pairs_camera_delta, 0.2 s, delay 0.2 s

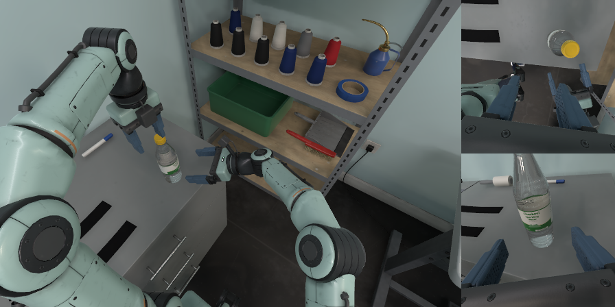R -112 39 754, -92 6 40, 20 -78 59, 94. L -196 -35 564, 0 61 80, 63 -62 47, 54. Camera 723, 0 -60 -80

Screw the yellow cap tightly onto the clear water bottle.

done
